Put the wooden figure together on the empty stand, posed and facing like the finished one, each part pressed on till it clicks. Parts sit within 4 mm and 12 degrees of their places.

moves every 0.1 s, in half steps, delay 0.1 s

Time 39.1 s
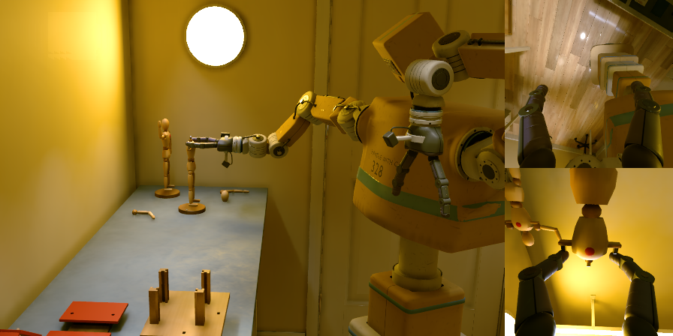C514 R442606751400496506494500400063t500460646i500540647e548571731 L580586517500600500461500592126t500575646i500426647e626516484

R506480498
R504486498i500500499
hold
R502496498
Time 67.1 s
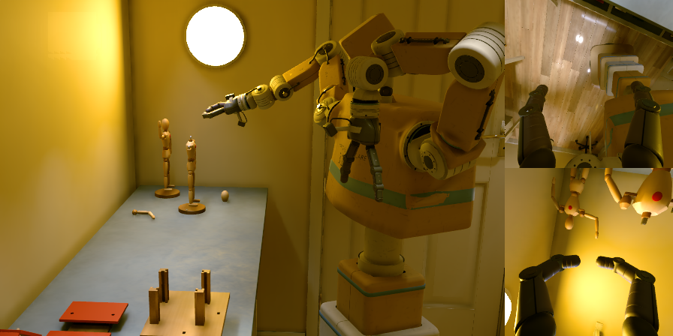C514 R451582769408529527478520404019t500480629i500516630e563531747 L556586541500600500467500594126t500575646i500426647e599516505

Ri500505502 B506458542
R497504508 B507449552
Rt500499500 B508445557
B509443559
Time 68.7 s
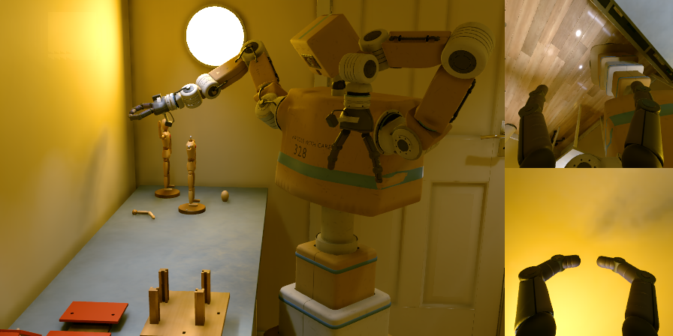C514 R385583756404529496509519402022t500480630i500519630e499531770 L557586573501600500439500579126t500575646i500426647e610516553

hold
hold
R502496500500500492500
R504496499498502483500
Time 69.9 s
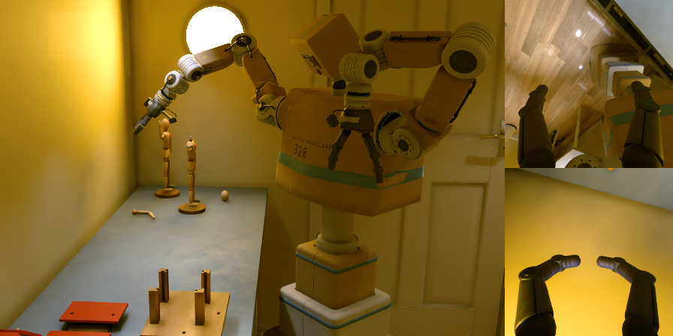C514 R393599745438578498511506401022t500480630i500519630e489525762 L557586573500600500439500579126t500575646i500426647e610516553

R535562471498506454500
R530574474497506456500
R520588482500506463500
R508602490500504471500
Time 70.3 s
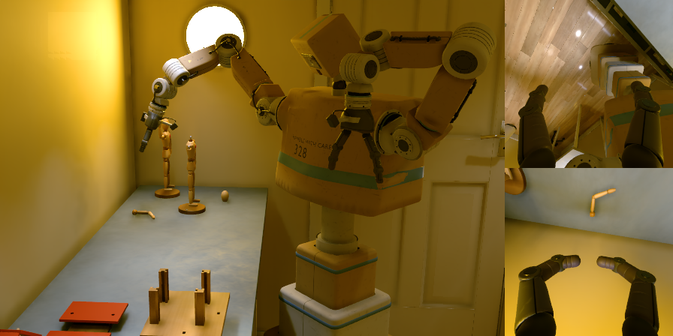C514 R400615739466594498508501400022t500480630i500519630e476525753 L557586572500600500439500579126t500575646i500426647e610516553

R501610494500502482500
R498616498498502489500e441566487
R498612502499502494500
R498604502
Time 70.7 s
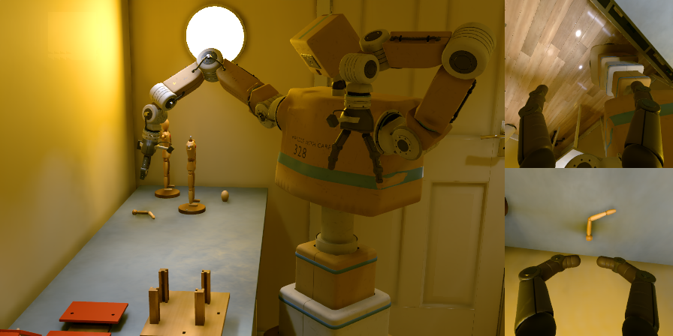C514 R400640738480598499505500400022t500480630i500519630e462537749 L557586573500600500439500579126t500575646i500426647e611516553

R498590500500500500500
R498570500
R498550500
R500530498
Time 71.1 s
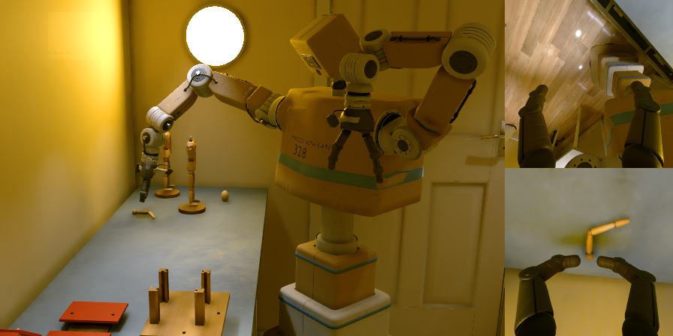C514 R399659738482598499505500400022t500480630i500519630e454551747 L557586572500600500439500579126t500575646i500426647e611516553

R502516498
R502506500500500500500
hold
hold
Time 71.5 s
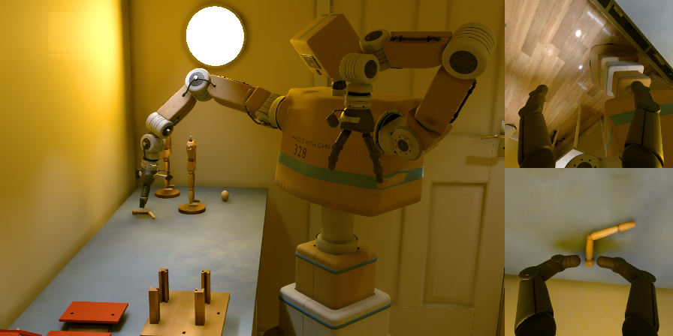C514 R399663738481598499505500400022t500480630i500519630e452554747 L557586572500600500439500579126t500575646i500426647e611516553

R502496498
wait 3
R502498500
R502502500
R502506498500502500500
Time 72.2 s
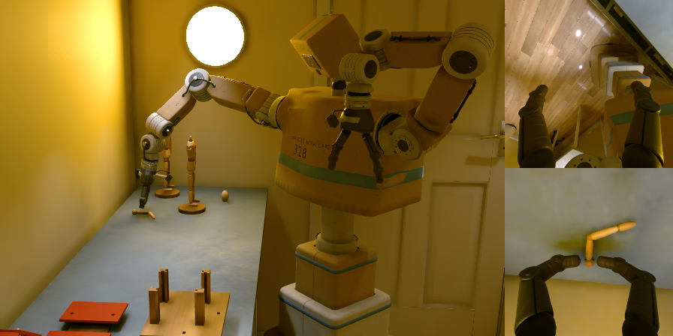C514 R398663738481598499505500400022t500480630i500519630e452555746 L557586572500600500439500579126t500575646i500426647e611516553

R502508498
R502508498
R502506500
R500506500500502502500
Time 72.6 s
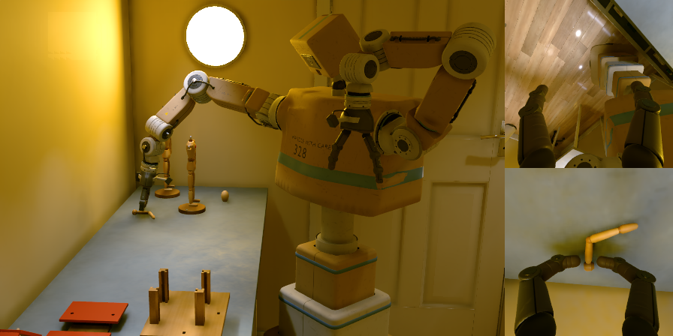C514 R398666738481598499504500400022t500480630i500519630e451556746 L557586572500600500439500579126t500575646i500426647e611516553

R500508500
R500508500
R500506500
R502506498
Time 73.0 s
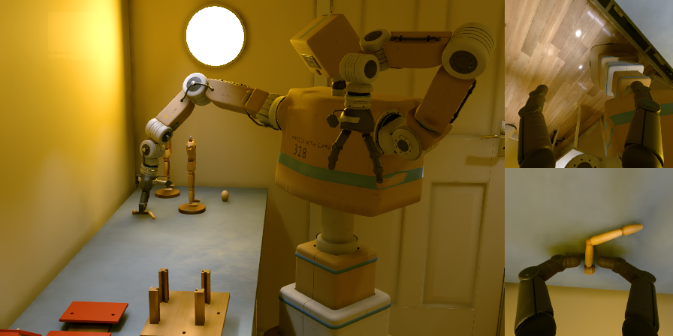C514 R398668738481598499503500400022t500480630i500519630e451558745 L557586572500600500439500579126t500575646i500426647e611516553

R502508500
R500506500
R500502500
R502500498
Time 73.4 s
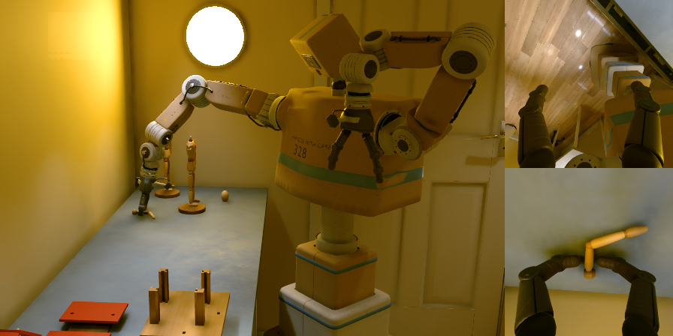C514 R397670738481598499503500400022t500480630i500519630e450560744 L557586572500600500439500579126t500575646i500426647e611516553

R502500498
R504502501
R502496500t500500501
Ri500501501
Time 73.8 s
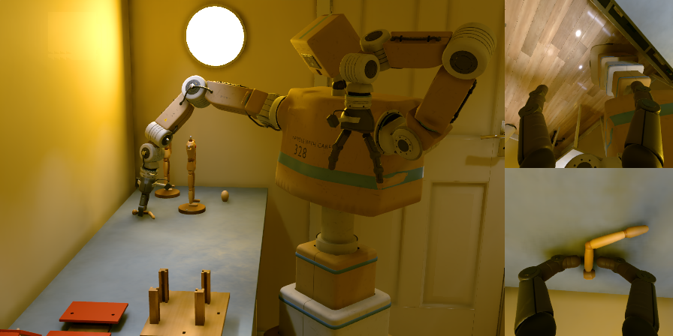C514 R397671738481598499503500400021t500480629i500518630e450560744 L557586572500600500439500579126t500575646i500426647e611516553

hold
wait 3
Rt500505500i500495500
hold
hold
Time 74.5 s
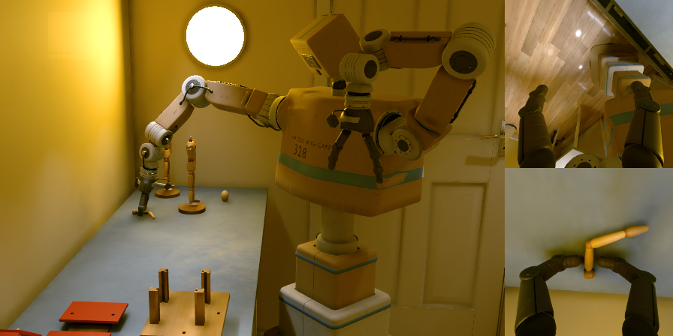C514 R397670738481598499503500400020t500481630i500518630e450560744 L557586572500600500439500579126t500575646i500426647e611516553

Rt500503500i500495500
Ri500495500
Rt500503500
Rt500500499i500497498
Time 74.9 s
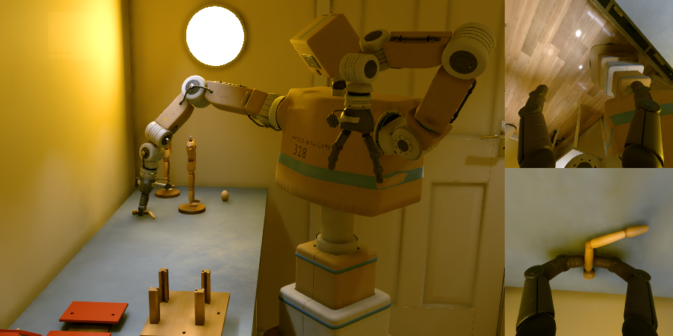C514 R397670738481598499503500400010t500486630i500513630e450560744 L557586572500600500439500579126t500575646i500426647e611516553

Rt500505496i500491494
Rt500509493i500484489
Rt500511493i500483489
Rt500512494i500484491
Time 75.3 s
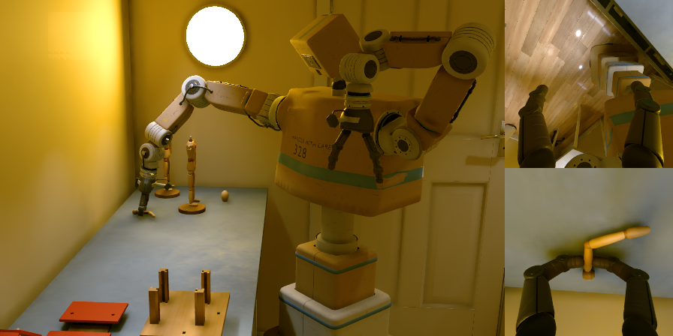C514 R397671738481598499503500400006t500487629i500510628e450560744 L557586572500600500439500579126t500575646i500426647e611516553

R504496499i500485493
Rt500512493
R504490501
R502480500
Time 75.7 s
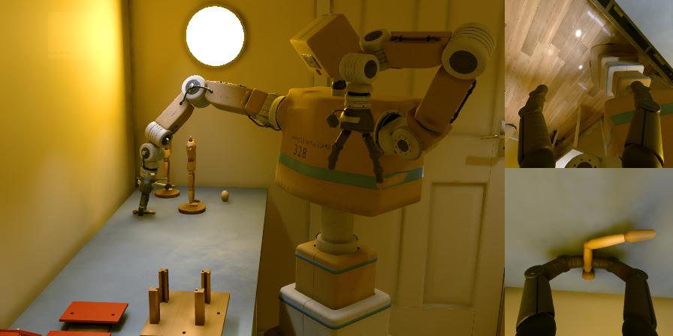C514 R397671738481598499503500400005t500487629i500509628e450560744 L557586572500600500439500579126t500575646i500426647e611516553

R502468500
R504460501
R502452498
R502448500
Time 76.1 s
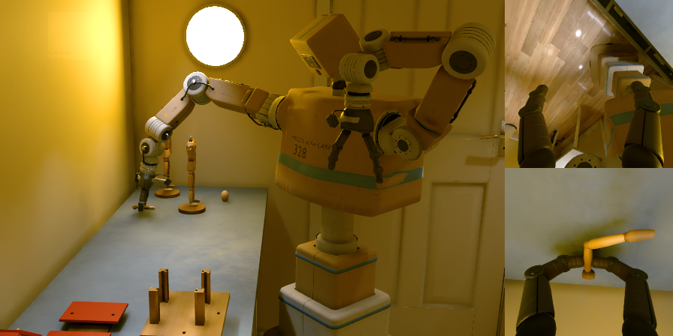C514 R397665738481598499504500400005t500487629i500509628e451557746 L557586572500600500439500579126t500575646i500426647e611516553

R504446501
R504448501
R502446500
R502448498
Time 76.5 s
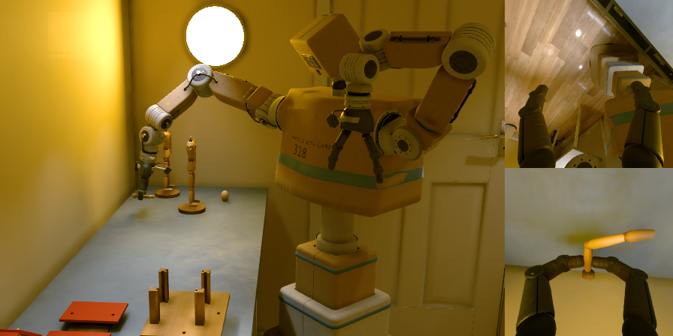C514 R397654738480598499504500400005t500487629i500509628e455550748 L557586572500600500439500579126t500575646i500426647e611516553

R502448498
R504452501
R504466501
R502478500
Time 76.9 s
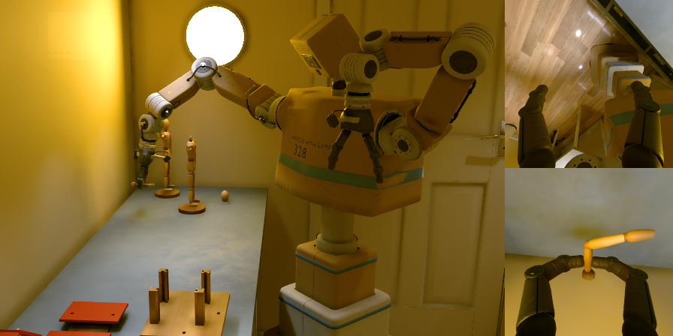C514 R397644738480598499503500400005t500487629i500509628e457544749 L557586572500600500439500579126t500575646i500426647e611516553

R502486498
hold
hold
R502496500
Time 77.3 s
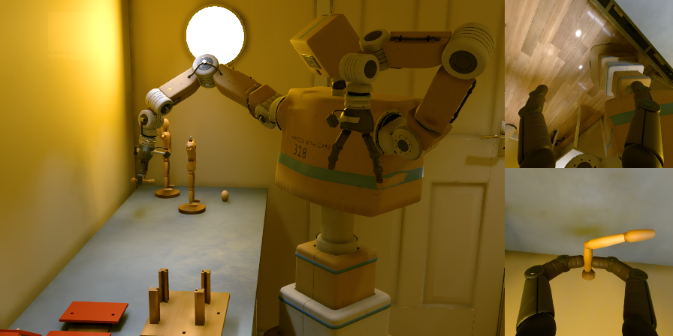C514 R397642738481598499503500400005t500487629i500509628e458542749 L557586572500600500439500579126t500575646i500426647e611516553

Rt500512491i500485493
hold
B501502499
B503509495
B506519489
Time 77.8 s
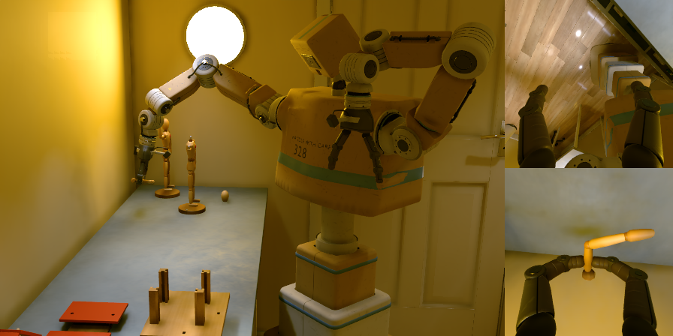C514 R397642738481598499503500400005t500488629i500510629e458543748 L557586572500600500439500579126t500575646i500426647e611516552

B509530483
B512540478
B515548474
B518554471
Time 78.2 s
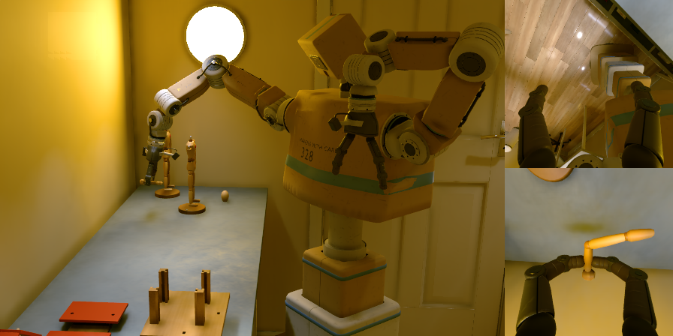C514 R408641732481598501498500400005t500488629i500510629e467542741 L558586558500600500443500583126t500575646i500426647e610517538

B520559467
B521563465
B520562465
B521562465
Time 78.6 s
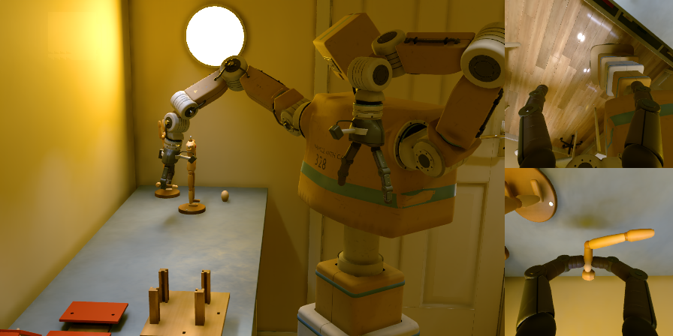C514 R424642721481598502488500401005t500488629i500510629e483542725 L556586533500600500452500588126t500575646i500426647e606517509

B519558468
B518554471
B515547474
B512538479
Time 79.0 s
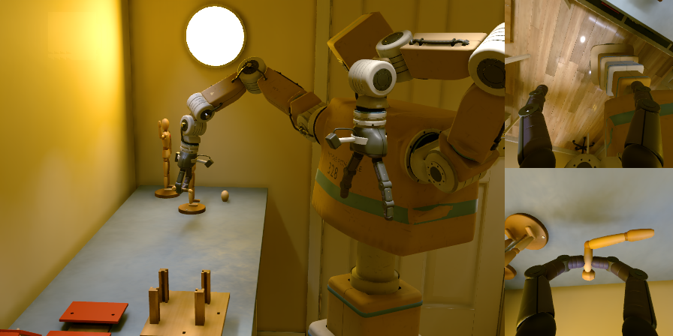C514 R439641709481598504478500402005t500488629i500510629e499543707 L552586509500600500460500592126t500575646i500426647e599516480

B509529484
B506518490
B502508496
hold
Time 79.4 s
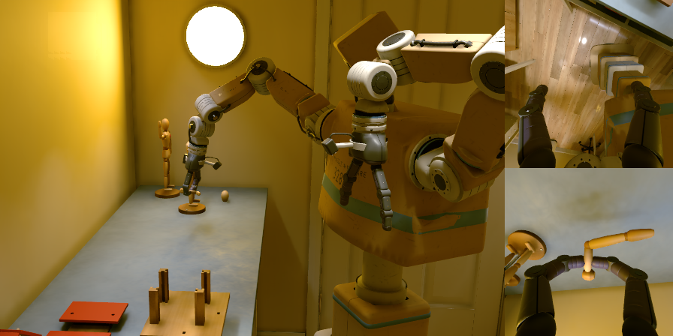C514 R445641704481598505474500403005t500488629i500510629e506543697 L550586499500600500464500593126t500575646i500426647e595516466

hold
hold
hold
hold
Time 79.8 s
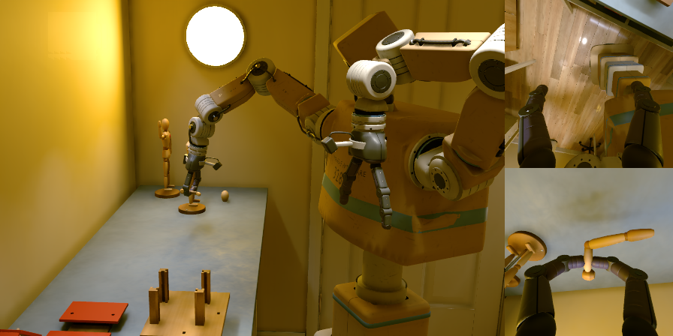C514 R445642704481598505474500403005t500488629i500510629e506543697 L550586500500600500464500593126t500575646i500426647e595516465

hold
hold
L504500500
R502508498e500522506 L502510498e470530482
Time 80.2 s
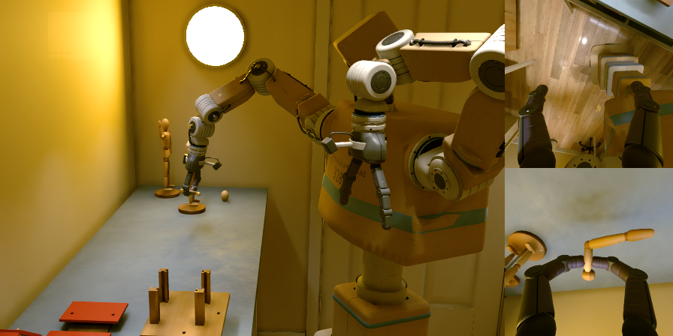C514 R445642704481598505474500403005t500488629i500510629e506543697 L550586500500600500464500593126t500575646i500426647e595516465

R502524498e503548514 L502526498e454558474
R504536500e505562516 L502538498e468560483
R504538500e503560512 L502540500e488548495
R504532500e503554510 L504534500e496538500
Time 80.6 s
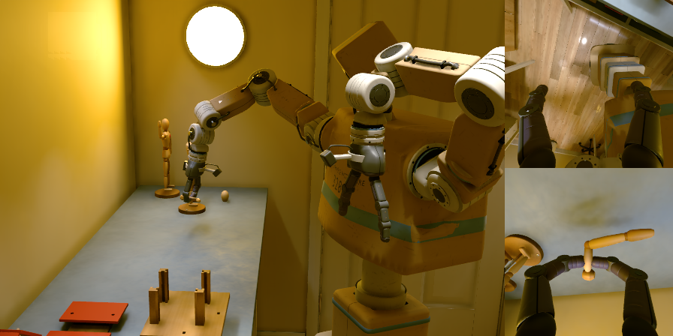C514 R445648704481598505474500403005t500488629i500510629e507551699 L549593499500600500464500593126t500575646i500426647e589526461

R502516500e501538508 L506518500e498522502
Re500518504
hold
hold
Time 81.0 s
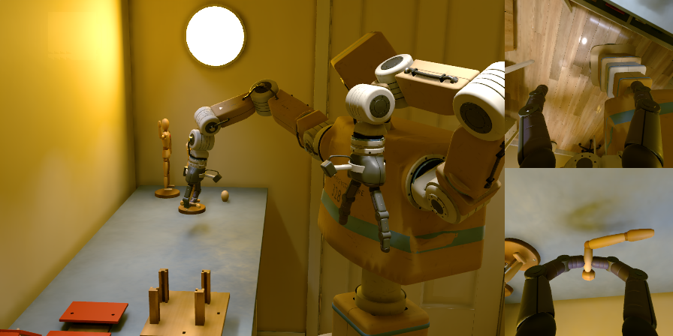C514 R445652704481598505474500403005t500488629i500510629e508559701 L550596500500600500464500593126t500575646i500426647e589531461

hold
hold
R506482498
R508462497500502502500
R510440497500508504500
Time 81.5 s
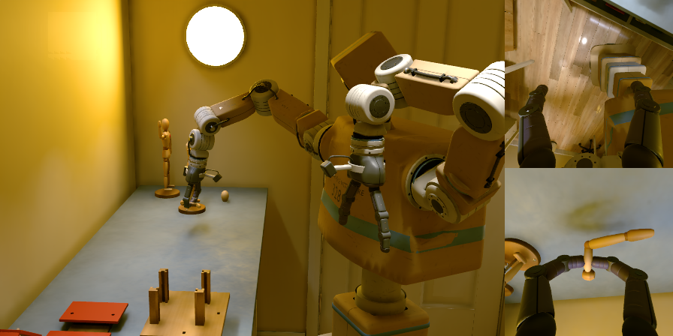C514 R445651704481598505474500403005t500488629i500510629e508559701 L550597500500600500464500593126t500575646i500426647e589531461

R514426497501516510500
R514420497502530520500
R512422501500542528500
R509432511499548534500
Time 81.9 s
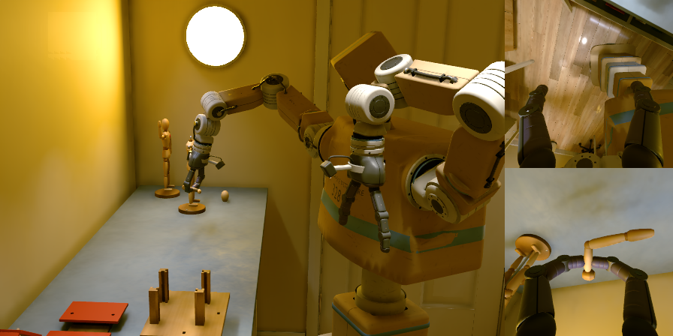C514 R446637704473596508462498407005t500488629i500510629e517554705 L550597499501600500464500593126t500575646i500426647e589531461

R504440522497552538500e558494519
R498444530493552541500e555494516
R497448534489548541500e553498514
R497450538485546543500t500512490i500486493
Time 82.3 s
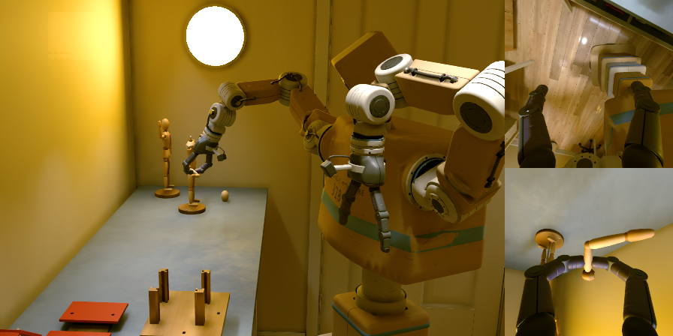C514 R446623709453586520434480428005t500488629i500510629e530553709 L550597499501600500464500593126t500575646i500426647e589531461

R497450542486544545500
R500446544484542545500
R502444544482538546500
R504442548480534546500
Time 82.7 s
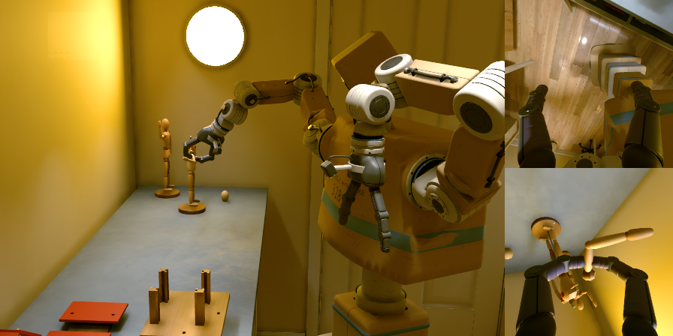C514 R445613718435570529426450456005t500488628i500510629e542554712 L550597500501600500464500593126t500575646i500426647e589531461

R506442552478532546500
R506446550476530548500
R504456544476528550500t500511493i500484492
R501474534472526554500
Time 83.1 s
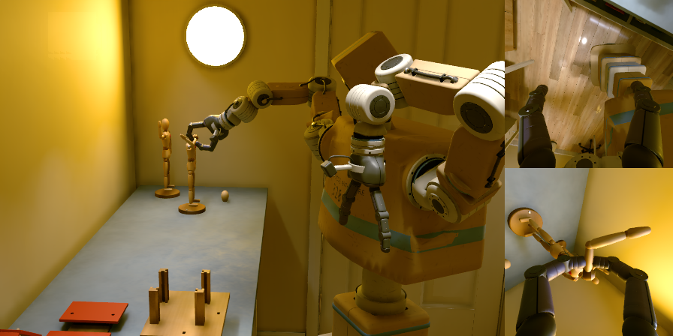C514 R445601729422551536441421484005t500489628i500511630e554557713 L550597499500600500464500593126t500575646i500426647e589531461

R496492522470522555500i500483490
R491508513474516548500
R487516507479512538500t500510494i500482488
R484518505486508527500
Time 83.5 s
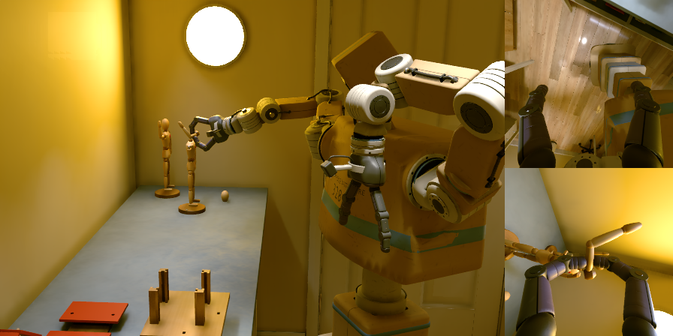C514 R443598735414528542474404511005t500489627i500511631e560568715 L550597500500600500464500593126t500575646i500426647e589531461

R488516505493504517500
R492512503
R496504502
R500500500
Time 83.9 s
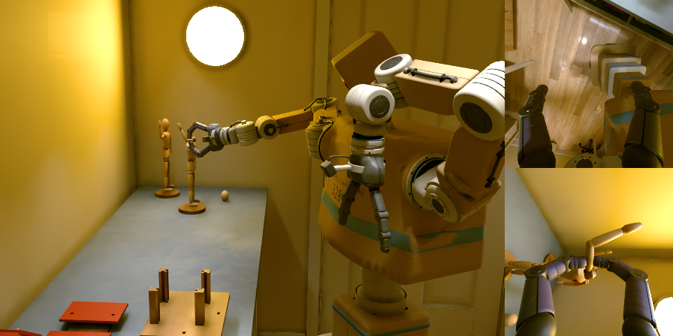C514 R440602737412519544488403519005t500489628i500511631e557574716 L550597499500600500464500593126t500575646i500426647e589531461

hold
R502498498
Rt500509495i500481487
hold
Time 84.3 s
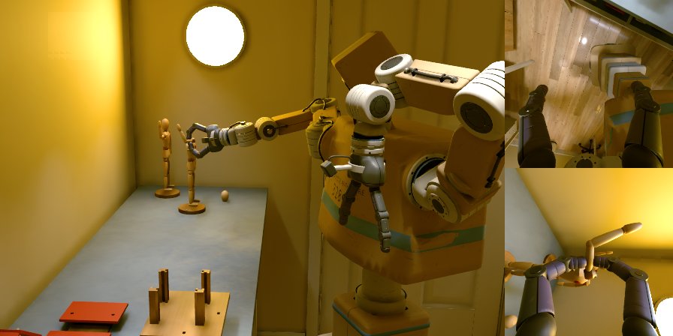C514 R440603737412519544488402519005t500489628i500511631e557574716 L550597499500600500464500593126t500575646i500426647e589531461

hold
hold
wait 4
R504482498
R508466497
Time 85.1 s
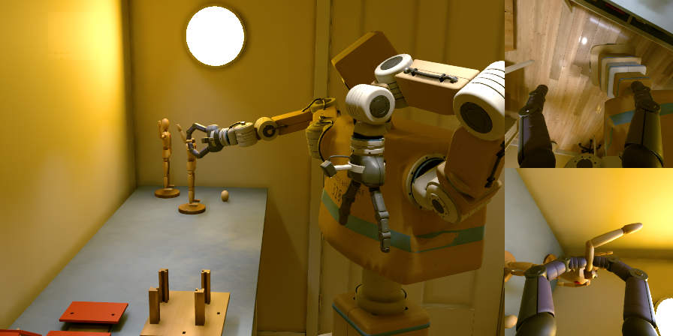C514 R440603737412519544488402519005t500489628i500511631e557574716 L550597500500600500464500593126t500575646i500426647e589531461

R512446495500498502500
R515430493500496504500t500509496i500481486
R519414490501494508500
R521410492503490514500
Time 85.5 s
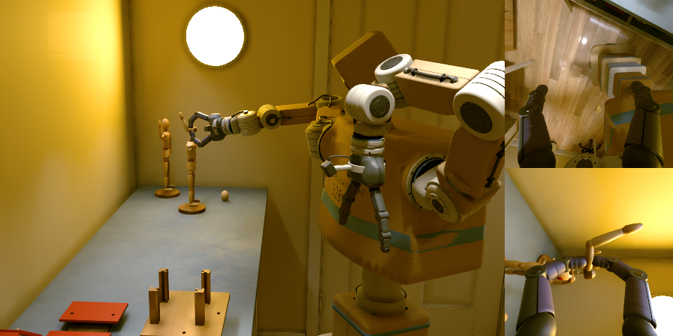C514 R442591736411517542489402518005t500488628i500511631e560572716 L550597499500600500464500593126t500575646i500426647e589531461

R529428492504480522500t500512494i500481487
R534460493506474530500
R526502498507472532500
R510538501506474530500
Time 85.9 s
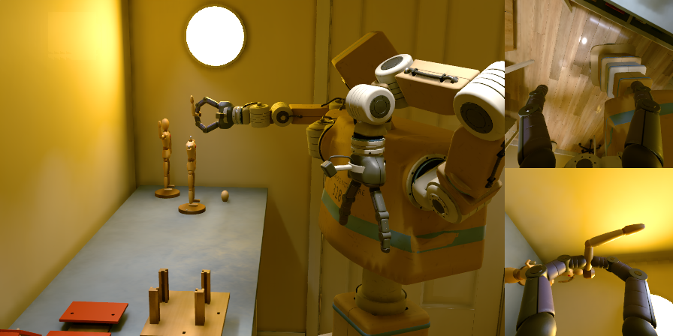C514 R447578734404500529504401514004t500488629i500510630e570574713 L550597499500600500464500593126t500575646i500426647e589531461

R486564503506484520500
R468574507503492510500
R464572505
R472558502500498502500
